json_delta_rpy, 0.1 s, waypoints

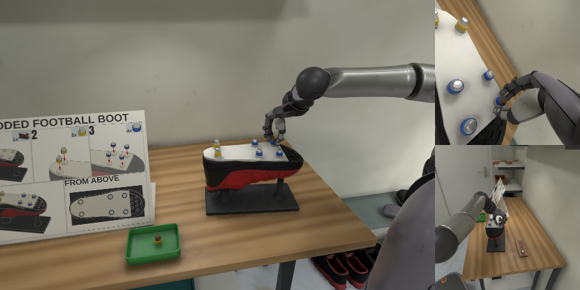R 462 -259 183, -1 0 -100, 94 -33 -1, 19, tips 12 24 104, 20 55 105, 4 56 105, -9 35 49. Base. Camera 101 304 510, 64 -61 -47, -70 -72 0

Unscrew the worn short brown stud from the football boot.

{"arm": {"position": {"x": 0.9, "y": 0.1, "z": 0.2}, "rotation": {"roll": 0.0, "pitch": -0.3, "yaw": -42.1}, "grip": 0.27, "thumb": {"thumb_x": 0.0, "thumb_y": -1.0, "thumb_z": 1.0}, "index": {"index_x": 0.0, "index_y": 1.5, "index_z": -0.1}, "middle": {"middle_x": 1.0, "middle_y": 0.5, "middle_z": 0.0}, "ring": {"ring_x": 0.0, "ring_y": -1.0, "ring_z": 5.5}}}
